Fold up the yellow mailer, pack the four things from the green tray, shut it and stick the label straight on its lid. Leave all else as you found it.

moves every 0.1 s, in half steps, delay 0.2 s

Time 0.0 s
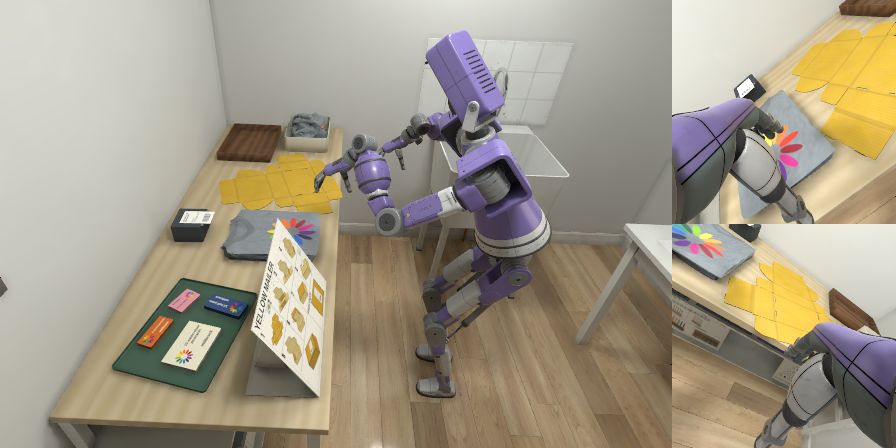C537 R563714641500600500401500516096t515488623i521606624m504606625r487607622e658679657 L502703575500600500599500485096t515512623i521394624m504394625r487393622e549696513

hold
R500492500e499506496 L500490500e508500509
R499476501500500503500e498508489 L500472500501500501500e523492525
R497458500e495502486 L499454501500500503500e536478532
R500454500e493490487 L500454500e541468533
R500464500e495484489 L500466500e544468530
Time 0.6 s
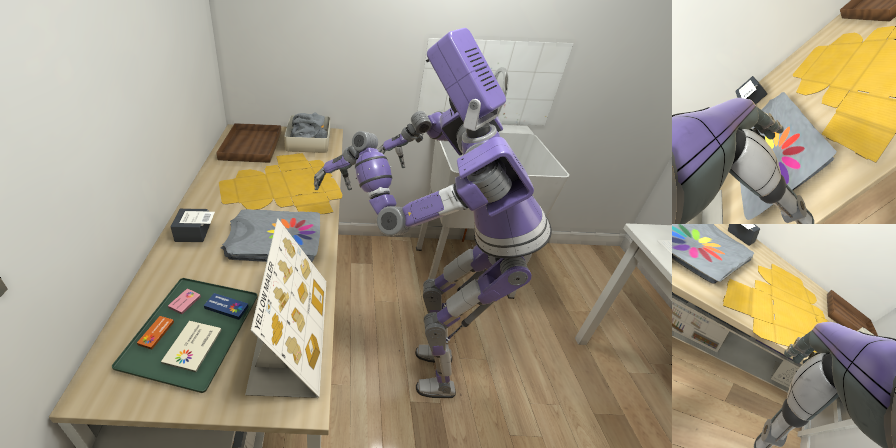C537 R563709641498600500401498515096t515488623i521606624m504606625r487607622e658680655 L502697575499600500599501485096t515512623i521394624m504394625r487393622e553694517

R503484500500500497500e496494490 L500488500499500499500e541486530
R503500500e496504493 L501506499500500497500e529504522
Re497508497 Le514510512
hold
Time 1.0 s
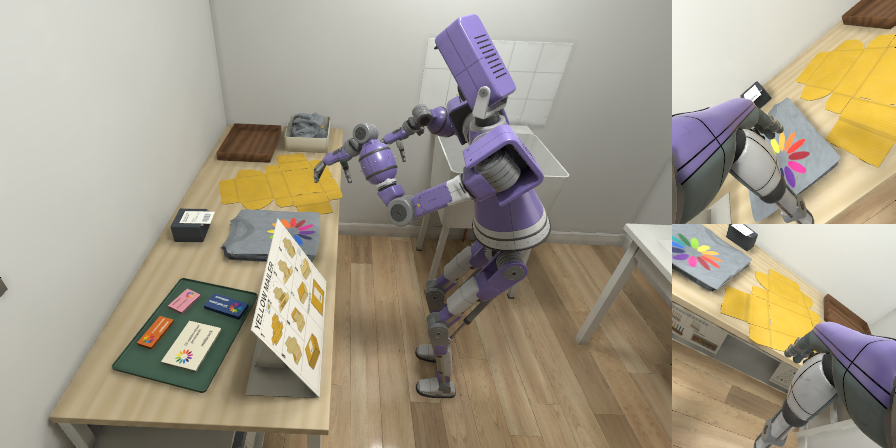C537 R563705641500600500401500516096t515488623i521606624m504606625r487607622e657679653 L502694575500600500599500484096t515512623i521394624m504394625r487393622e561690523

hold
hold
R472530485 L519518468500506503500e499518449
R444560470 L539536436500512503500e501534395
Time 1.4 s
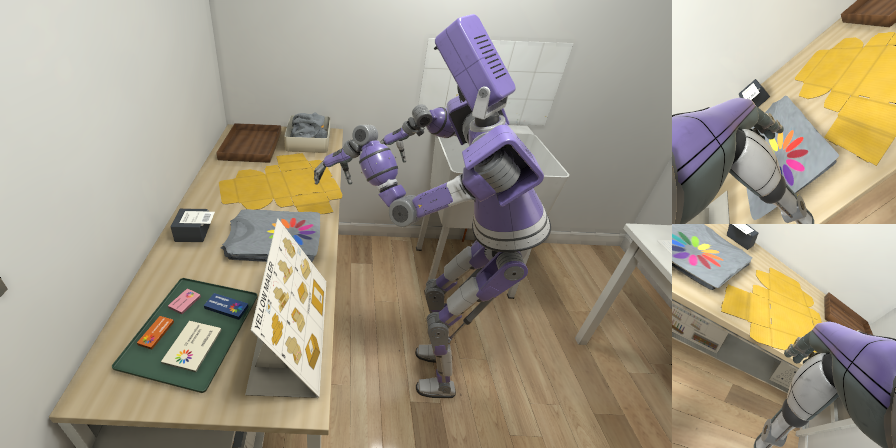C537 R563705641500600500401500516096t515488623i521606624m504606625r487607622e657679653 L502694575500600500599500484096t515512623i521394624m504394625r487393622e561691523

R432574460e433522511 L548548417500514503500e504536364
R431570455500498500500e428538496 L549546415501514501500e509524360
R438558451500494500500 L551546420501514501500e527524374
R441544443499488501500 L552546418501516501500
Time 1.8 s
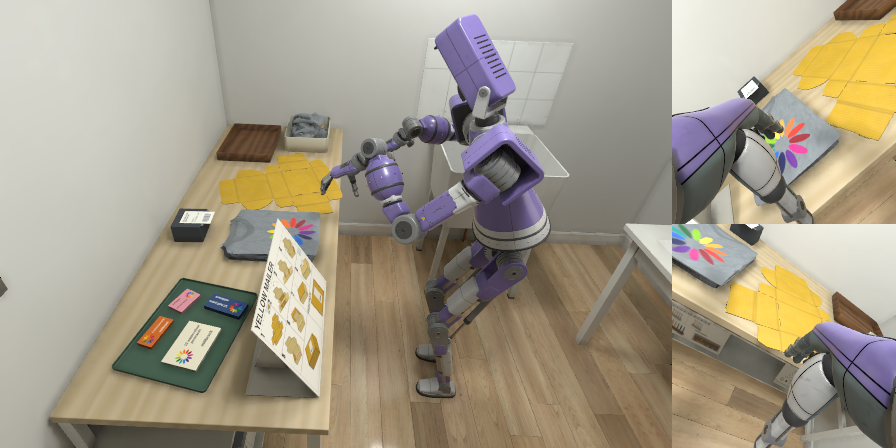C537 R551718634501600500401501515096t515488623i521606624m504606625r487607622e645683655 L510702561497600501597503476096t515512623i521394624m504394625r487393622e562697499

R450528435499478501500 L551548417501516501500
R456512429499470501500 L548546417501514501500
R459502424500464500500 L549548418500514503500
R460494419501464501500 L549546418500514503500
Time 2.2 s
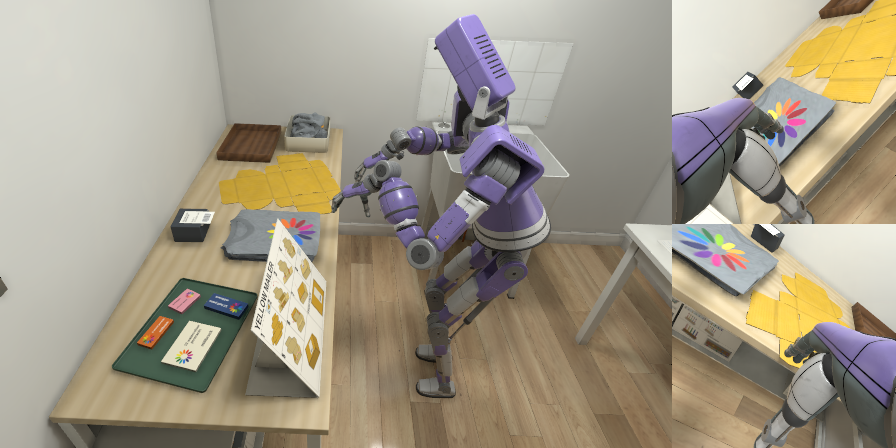C537 R540725621501600500400501501096t515488623i521606624m504606625r487607622e632691651 L520711544495600502594505466096t515512623i521394624m504394625r487393622e574702476

R463492420499464501500 L548544420500514503500
R462492418499464501500 L546542424501514501500
R462492418499464501500 L531528452
R463492420500464500500
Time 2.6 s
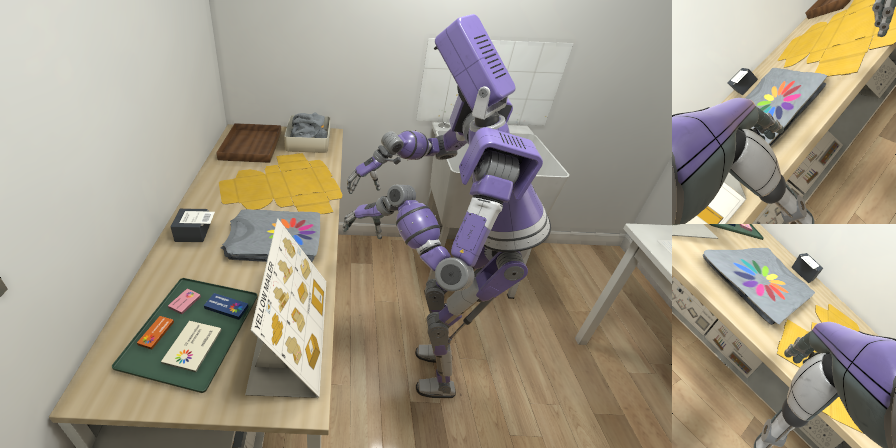C537 R532724604501600500403501475096t515488623i521606624m504606625r487607622e618694647 L531721527493600503590507456096t515512623i521394624m504394625r487393622e591699454

R463494422500464500500 L500502500
R464494427499466501500
R478496450499478501500
hold
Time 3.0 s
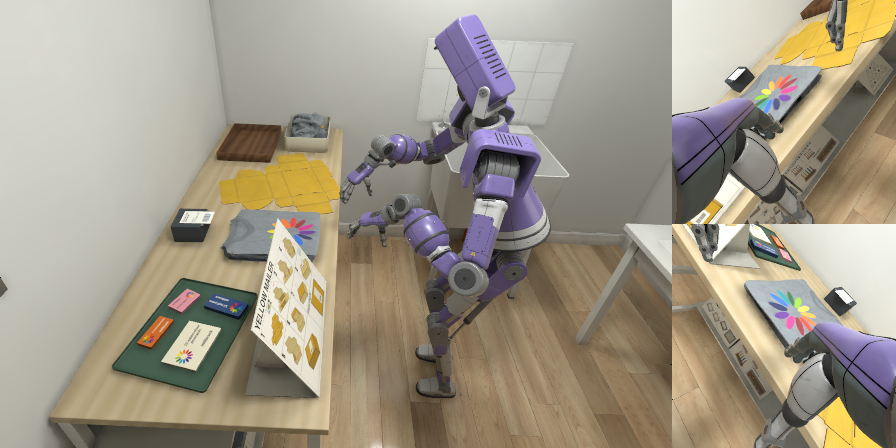C537 R524722588500600501413501451096t515488623i521606624m504606625r487607622e604696640 L532722525493600503589507456096t515512623i521394624m504394625r487393622e594698451

R500500500
hold
hold
hold
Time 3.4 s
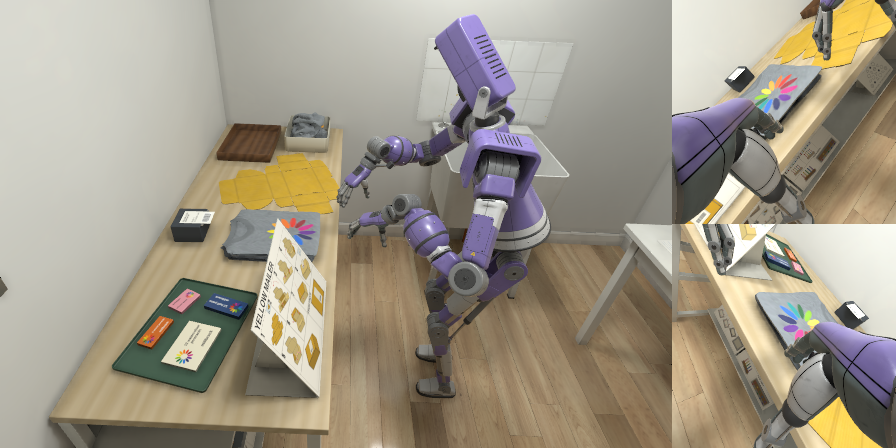C537 R523722586500600500415500448096t515488623i521606624m504606625r487607622e602696639 L532722525493600503589507456096t515512623i521394624m504394625r487393622e594698451

E508503
E532511
E565522
E596532
E611537
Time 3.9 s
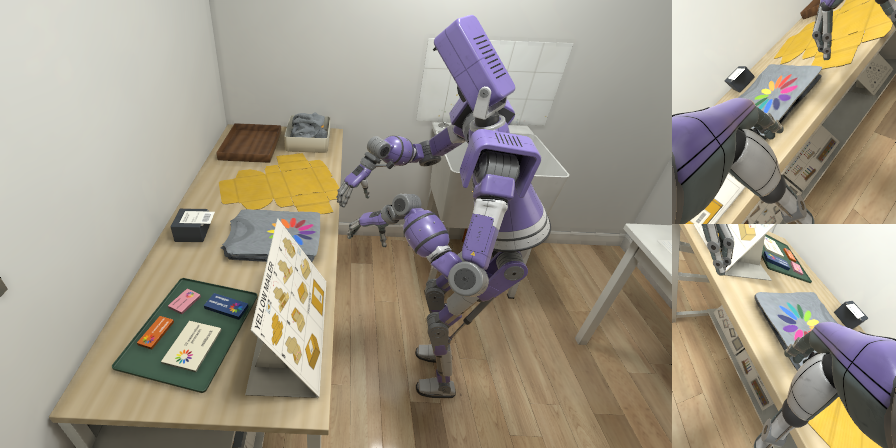C537 R523722586500600500414500448096t515488623i521606624m504606625r487607622e602696639 L532722525493600503589507456096t515512623i521394624m504394625r487393622e594698451

E605535
E577526
hold
hold
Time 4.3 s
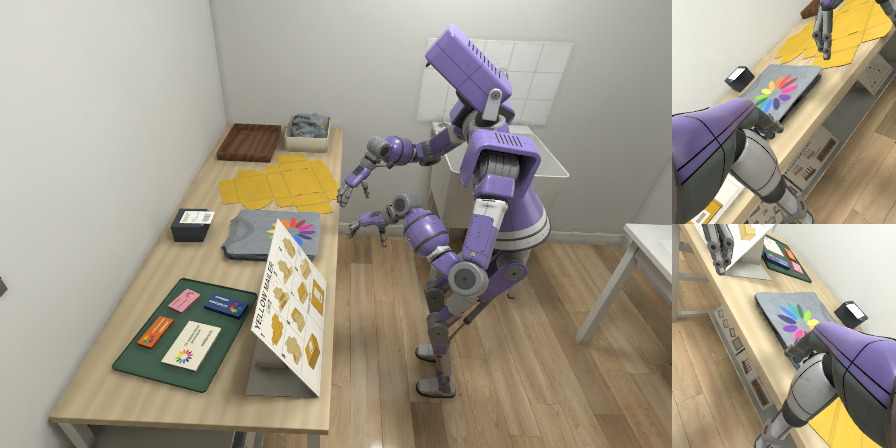C537 R523722586500600500414500448096t515488623i521606624m504606625r487607622e602697639 L532722525493600503589507456096t515512623i521394624m504394625r487393622e594698451

hold
hold
hold
hold
hold
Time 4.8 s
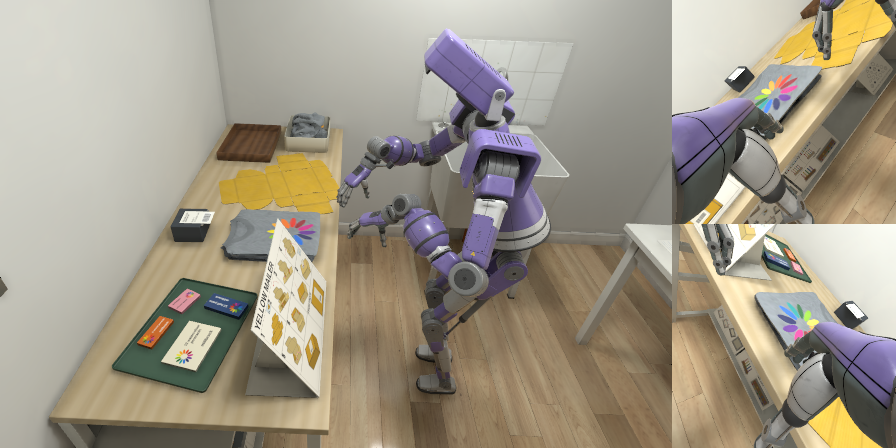C537 R523722586500600500414500448096t515488623i521606624m504606625r487607622e602696639 L532722525493600503589507456096t515512623i521394624m504394625r487393622e594698451

B500499501
B502495502
B504489504
B506483506
B507477509
B509472511
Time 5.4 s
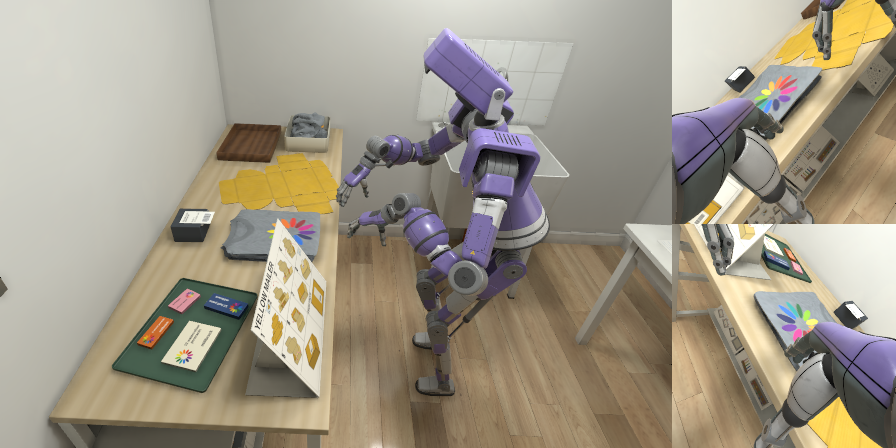C537 R522722588500600500415500447096t515488623i521606624m504606625r487607622e600697642 L531722528493600503590507457096t515512623i521394624m504394625r487393622e594698454

B510468513
B511466514
B512464515
B513463515
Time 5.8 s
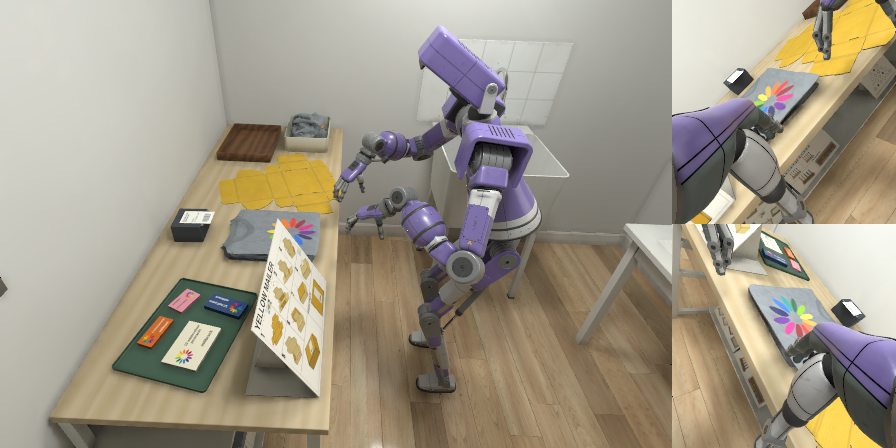C537 R519722598500600500417500444096t515488623i521606624m504606625r487607622e595696654 L530722538493600503591507460096t515512623i521394624m504394625r487393622e595698466

R500500500 B513463514
B512464514
B511465514
B510468513
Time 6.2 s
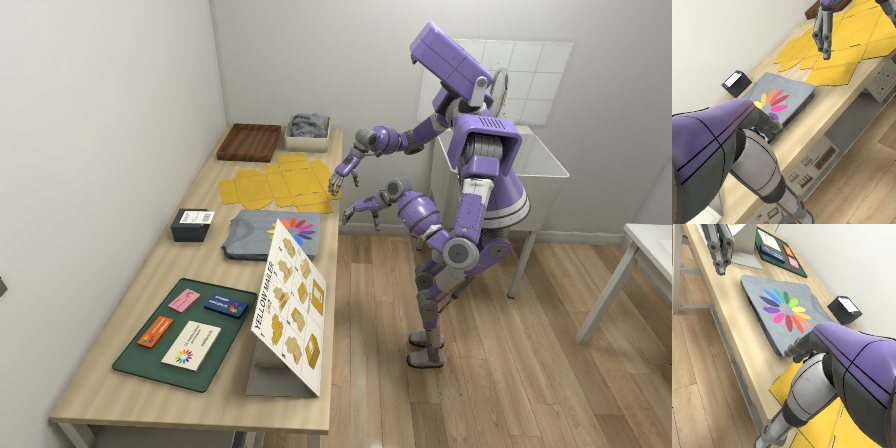C537 R513722609500600500419500441096t515488623i521606624m504606625r487607622e587696668 L527722549493600503593507464096t515512623i521394624m504394625r487393622e595698481

B509472511
B508476509
B506482507
B504488505
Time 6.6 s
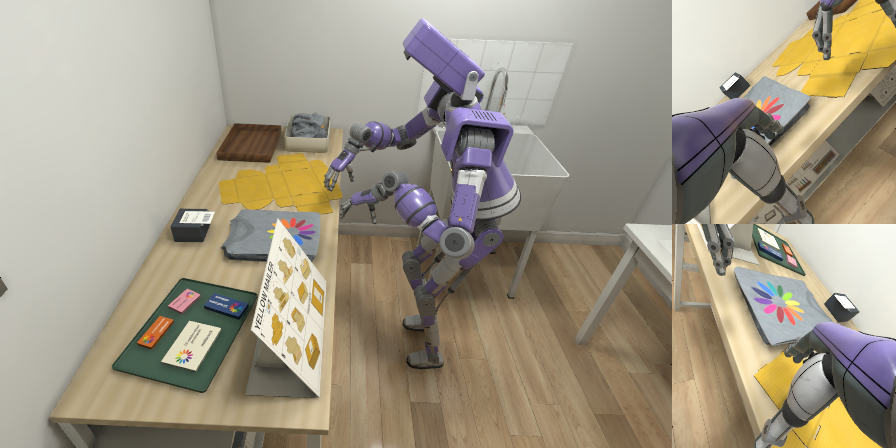C537 R509722618500600500421500438096t515488623i521606624m504606625r487607622e581696679 L525722559493600502594507467096t515512623i521394624m504394625r487393622e596698492

B502494503
hold
B501499500
B501498501
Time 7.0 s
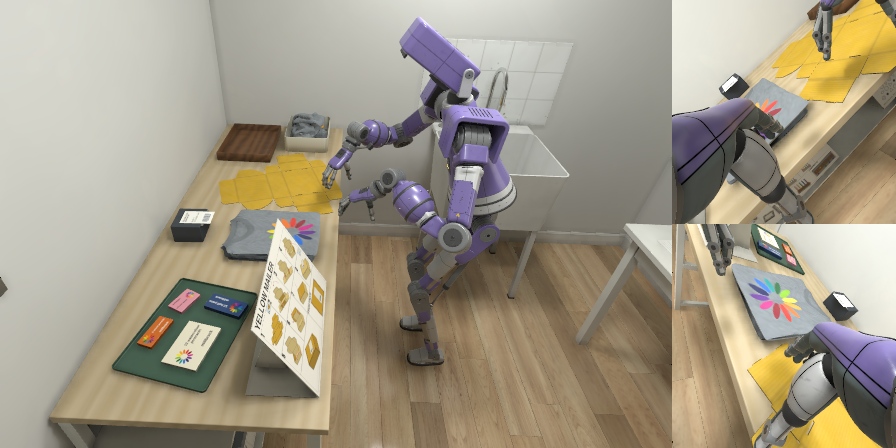C537 R508722620500600500422500437096t515488623i521606624m504606625r487607622e579697682 L524722561493600502594507468096t515512623i521394624m504394625r487393622e596698495

B501497501
B501496502
B501495502
B502494502
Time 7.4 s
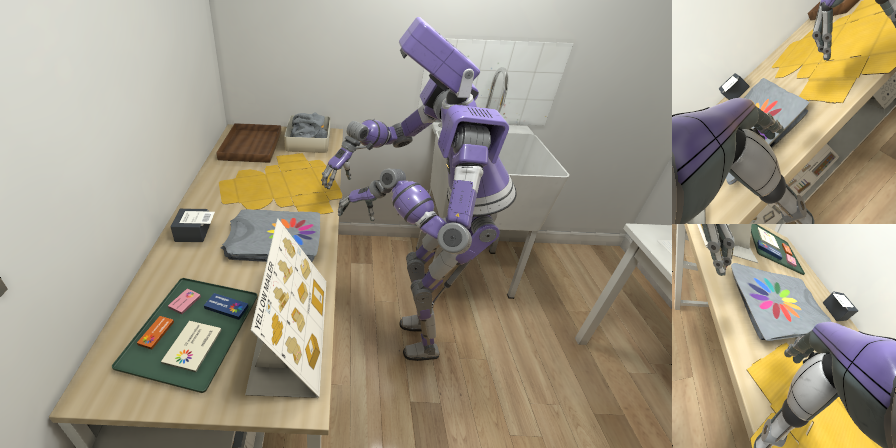C537 R508722620500600500422500437096t515488623i521606624m504606625r487607622e579697683 L524722562493600502594507468096t515512623i521394624m504394625r487393622e595698496

B502494502
B502493503
B502492503
B503491503
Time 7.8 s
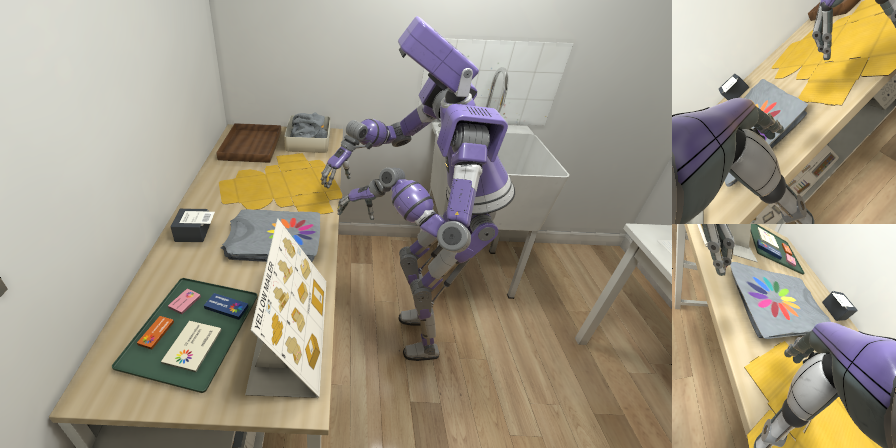C537 R507722622500600500423500437096t515488623i521606624m504606625r487607622e577697685 L524722563493600502595507469096t515512623i521394624m504394625r487393622e595698498

B503491503
B503491504
B503491504
B504490504
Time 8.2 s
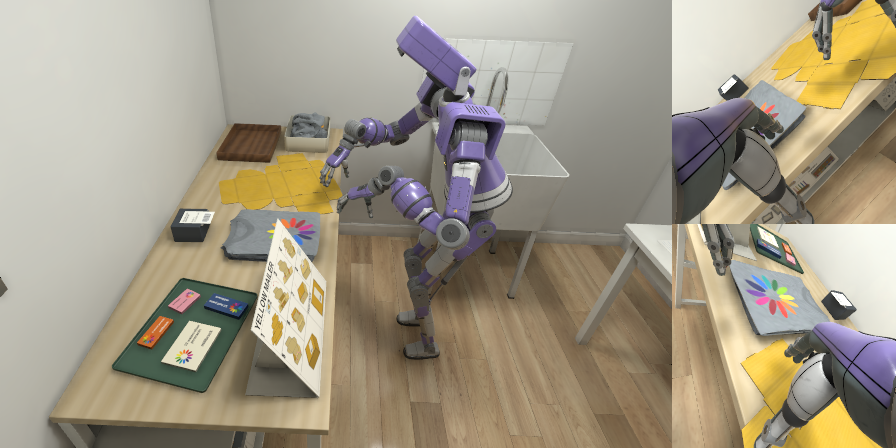C537 R505722625500600500423500436096t515488623i521606624m504606625r487607622e575697689 L523722566493600502595507470096t515512623i521394624m504394625r487393622e595698502

B504490504
B504489505
B503489505
B503489504
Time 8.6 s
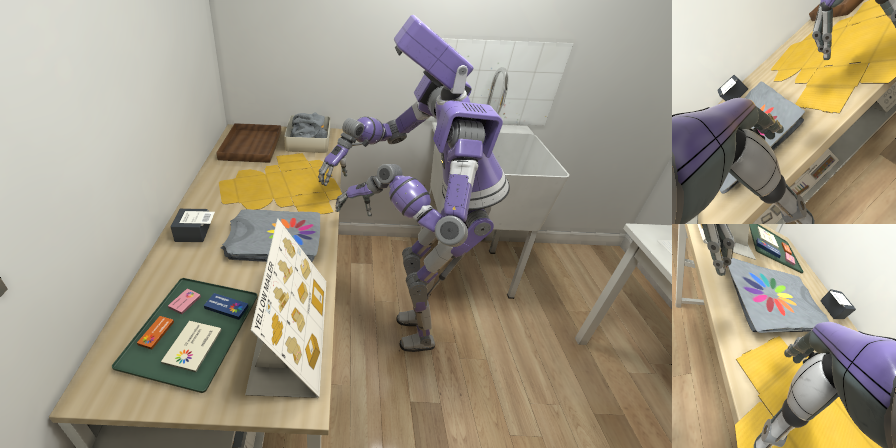C537 R503722628500600500424500435096t515488623i521606624m504606625r487607622e573697692 L522722569493600502595507471096t515512623i521394624m504394625r487393622e595698506

B503489504
B503490504
B503490504
B504490504
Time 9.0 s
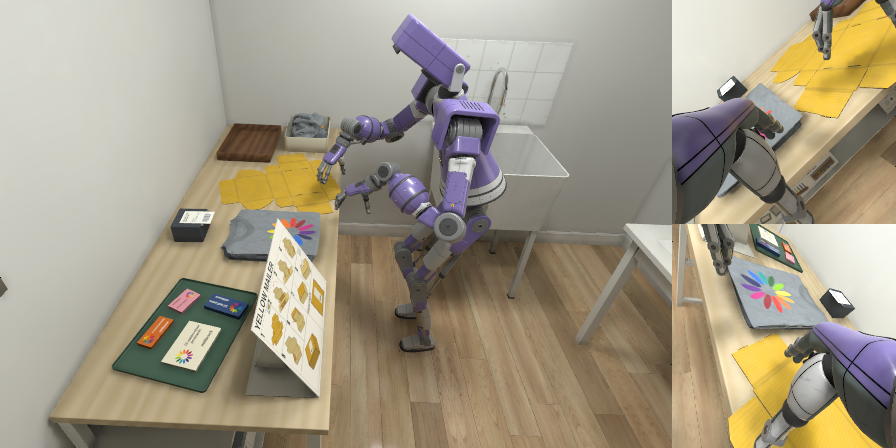C537 R502722631500600500425500434096t515488623i521606624m504606625r487607622e570697696 L521722573493600502596507472096t515512623i521394624m504394625r487393622e595698510

B504490504
B503491504
B502491503
B502492503
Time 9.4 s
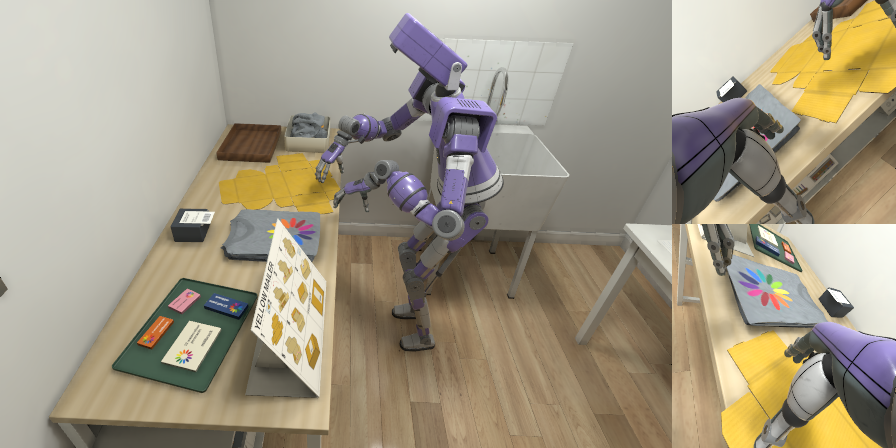C537 R500722633500600500426500433096t515488623i521606624m504606625r487607622e568697700 L520722575493600502596507473096t515512623i521394624m504394625r487393622e594698514

B503493503
B503493503
B502494502
B501495502
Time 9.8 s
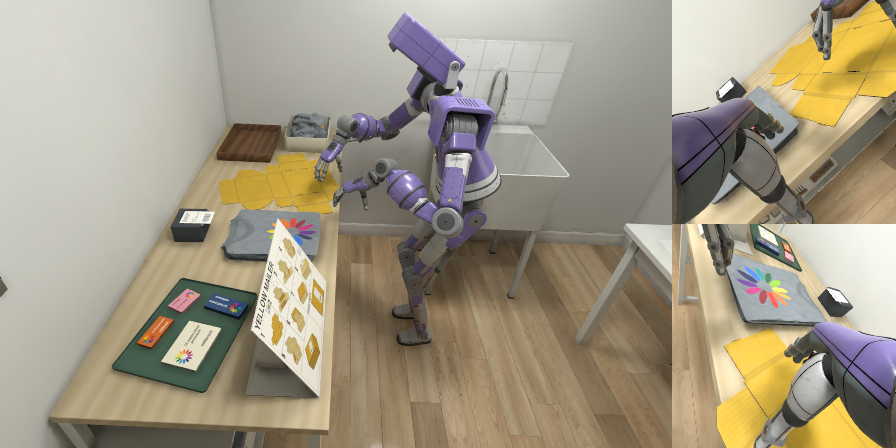C537 R499722635500600500426500433096t515488623i521606624m504606625r487607622e566697702 L519722578493600502596507474096t515512623i521394624m504394625r487393622e594698517

B501496502
B501496502
hold
B501498500
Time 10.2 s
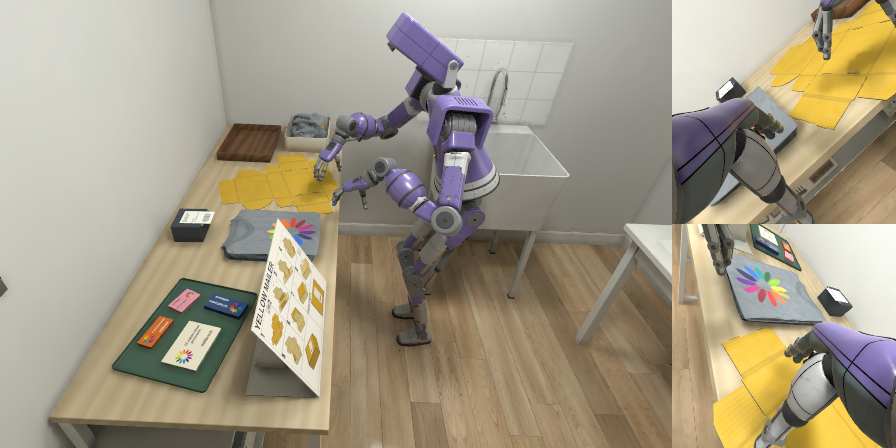C537 R498722637500600500427500432096t515488623i521606624m504606625r487607622e565697704 L519722579493600502596507474096t515512623i521394624m504394625r487393622e594698518

hold
hold
hold
hold
hold
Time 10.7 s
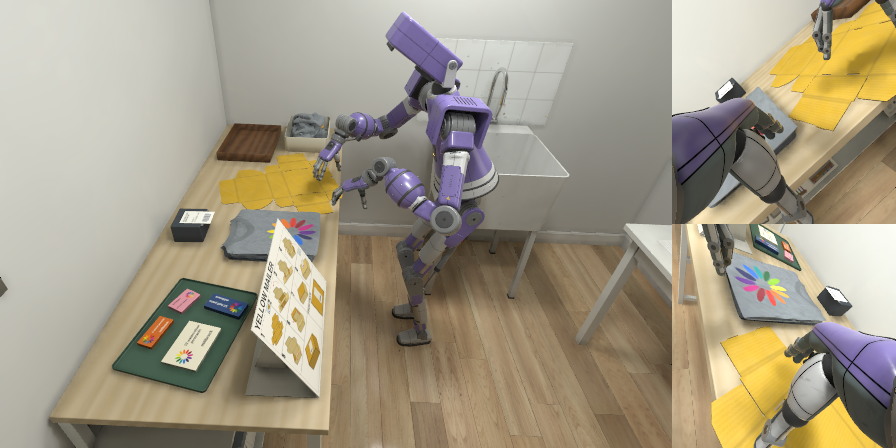C537 R498722637500600500427500432096t515488623i521606624m504606625r487607622e564697705 L518722579493600502596507474096t515512623i521394624m504394625r487393622e594698519

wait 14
E494500
E475502
E446504
E412507
E382510
E359512
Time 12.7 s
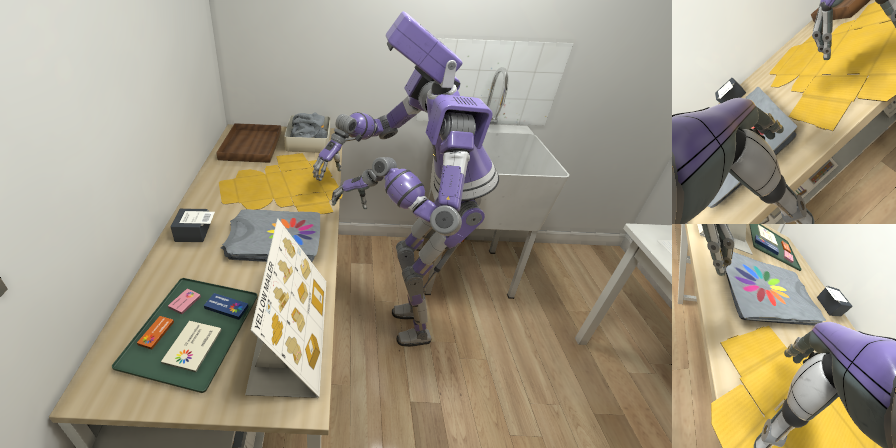C537 R498722637500600500427500432096t515488623i521606624m504606625r487607622e564697705 L518722579493600502596507474096t515512623i521394624m504394625r487393622e594698519

E345514
E341514
E347513
E362512
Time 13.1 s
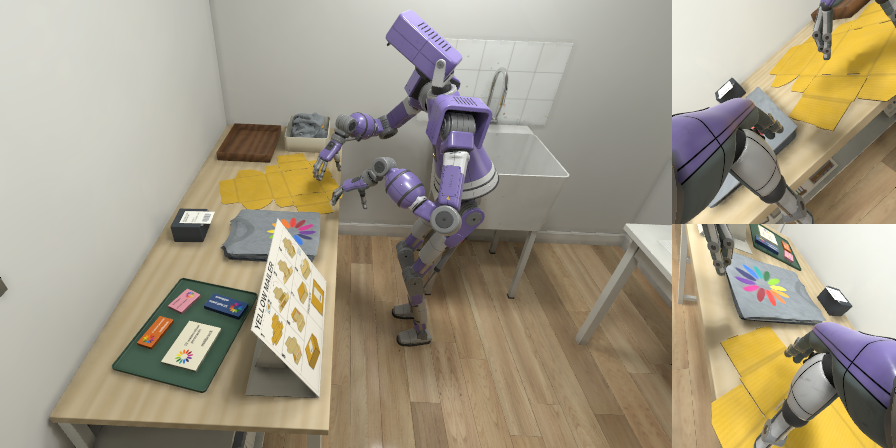C537 R498722637500600500427500432096t515488623i521606624m504606625r487607622e564697705 L518722580493600502596507474096t515512623i521394624m504394625r487393622e594698519

E386510
E418507
hold
hold
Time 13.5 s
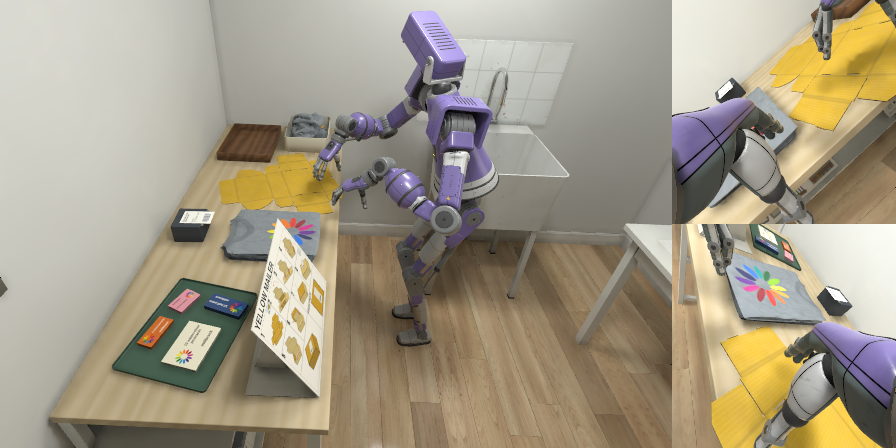C537 R498722637500600500427500432096t515488623i521606624m504606625r487607622e564697705 L518722580493600502596507474096t515512623i521394624m504394625r487393622e594698519

hold
hold
hold
hold
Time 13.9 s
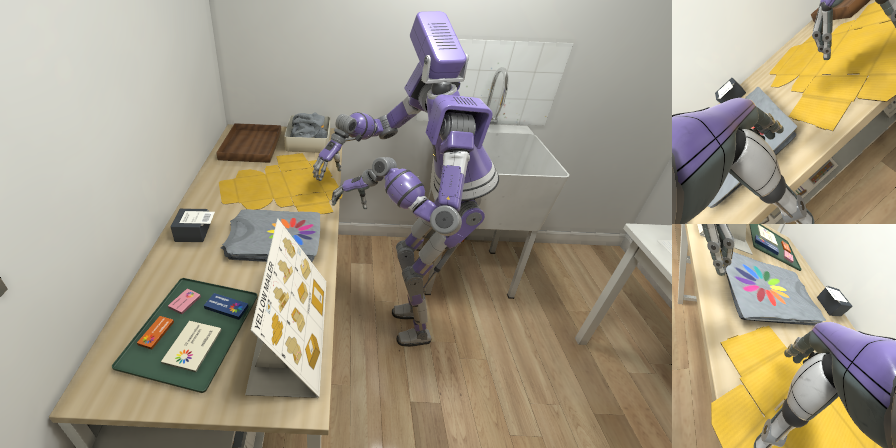C537 R498722637500600500427500432096t515488623i521606624m504606625r487607622e564697705 L518722579493600502596507474096t515512623i521394624m504394625r487393622e594698519

hold
E503500
E518499
E545496
E578493
E609490
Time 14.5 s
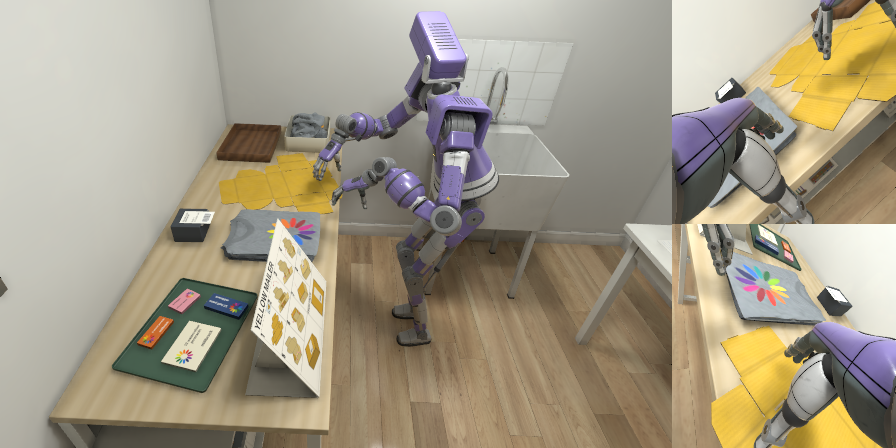C537 R498722637500600500427500432096t515488623i521606624m504606625r487607622e564697705 L518722579493600502596507474096t515512623i521394624m504394625r487393622e594698519

E634489
E652487
E661486
E659486
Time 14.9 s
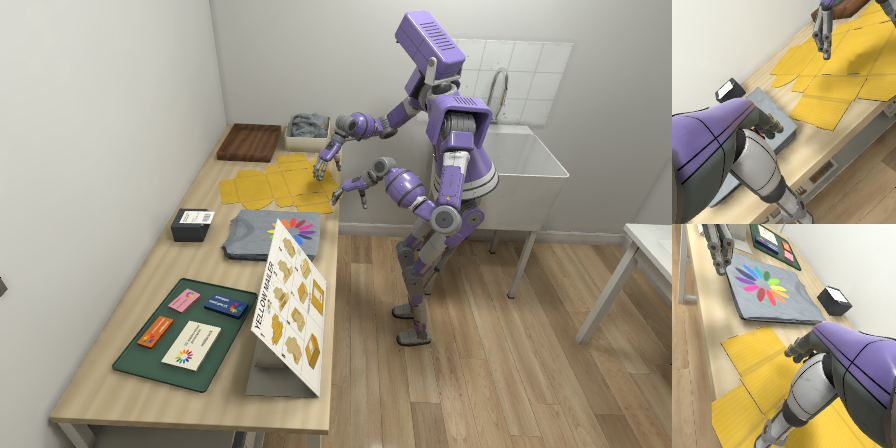C537 R498722637500600500427500432096t515488623i521606624m504606625r487607622e564697705 L518722580493600502596507474096t515512623i521394624m504394625r487393622e594698519

E644488
E621490
E591492
E556495
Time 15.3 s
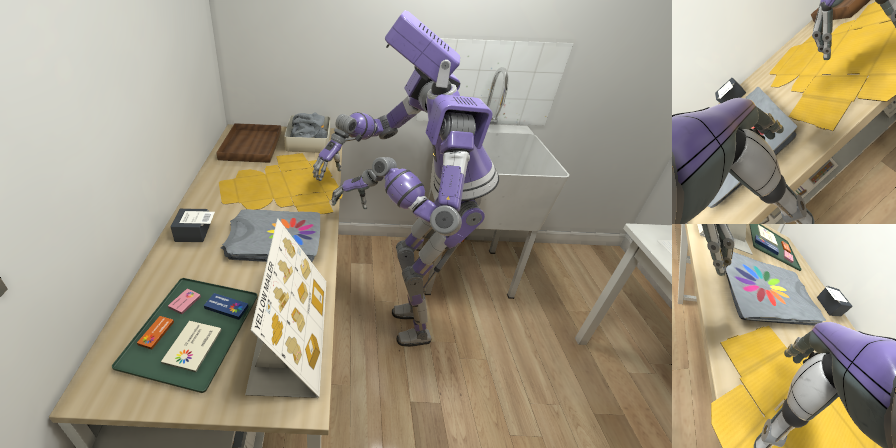C537 R498722637500600500427500432096t515488623i521606624m504606625r487607622e564697705 L518722579493600502596507474096t515512623i521394624m504394625r487393622e594698519

hold
hold
hold
hold
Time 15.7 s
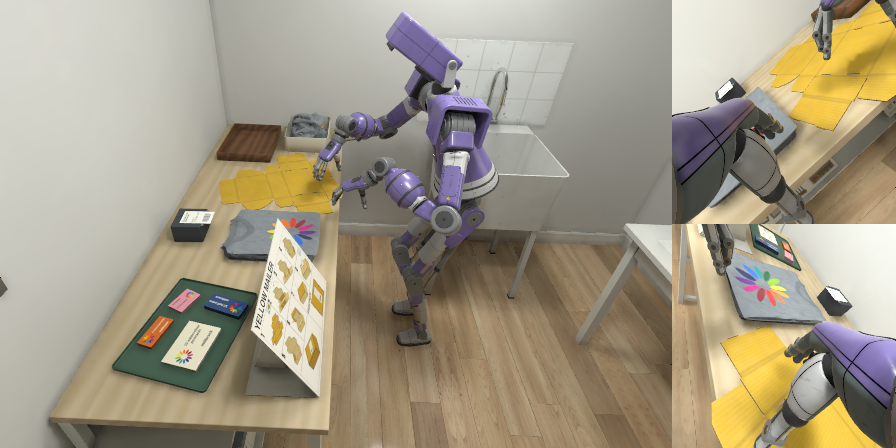C537 R498722637500600500427500432096t515488623i521606624m504606625r487607622e564697705 L518722579493600502596507474096t515512623i521394624m504394625r487393622e594698519

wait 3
B506499501
B519496503
B534493506
B546491508
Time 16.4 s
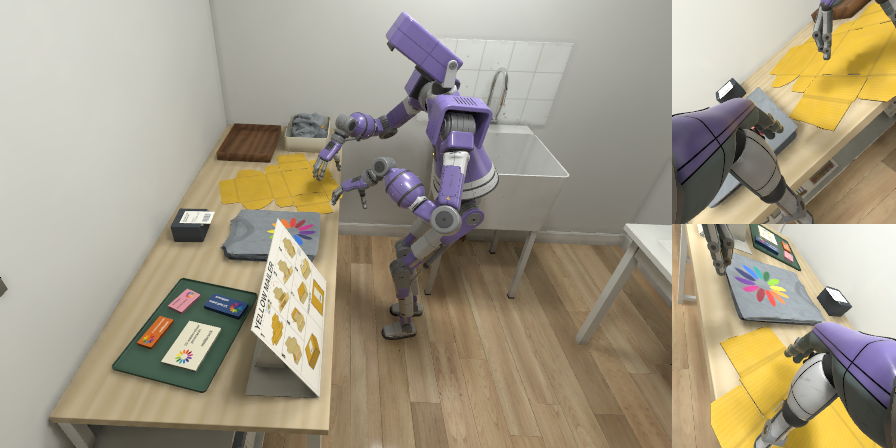C537 R496721637499600500427500432096t515488623i521606624m504606625r487607622e561697705 L517721579492600502596508475096t515512623i521394624m504394625r487393622e591698519

B556489510
B561488511
B563488511
B560488511
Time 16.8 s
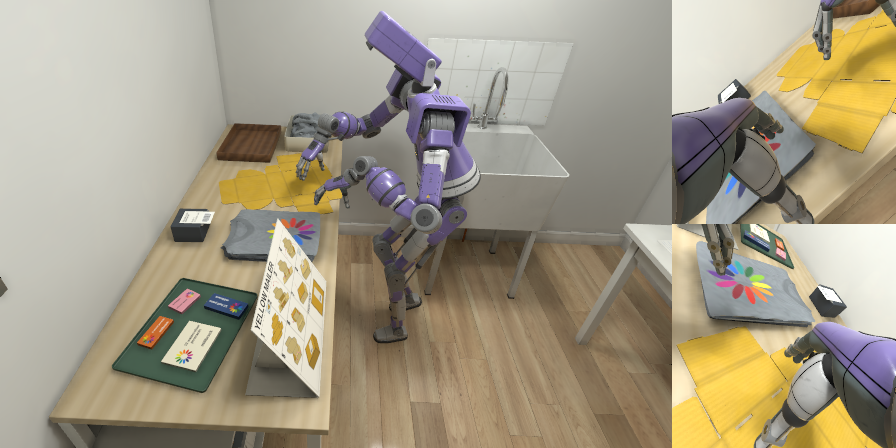C537 R473722637500600500429500430096t515488623i521606624m504606625r487607622e537696707 L495722580493600502597507477096t515512623i521394624m504394625r487393622e572698522

B553489509
B542491508
B531494506
B516497503
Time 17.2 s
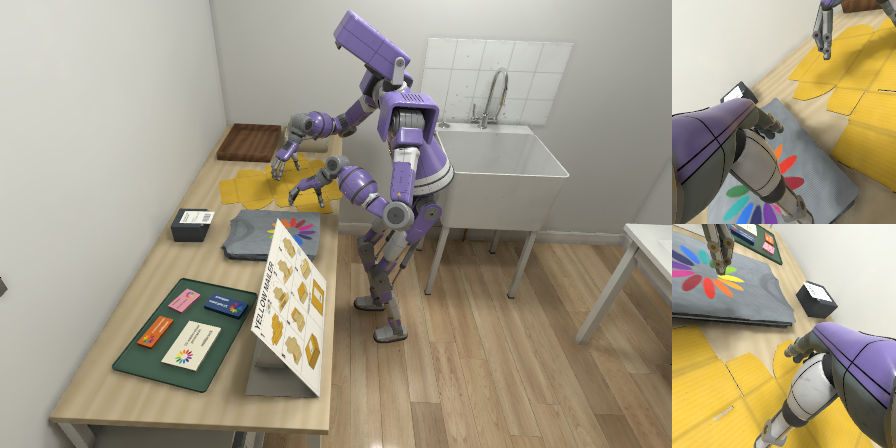C537 R449722637500600500431500428096t515488623i521606624m504606625r487607622e512696708 L473722580493600501598507480096t515512623i521394624m504394625r487393622e552698524

B504498501
B497496501
B495492503
B495486505
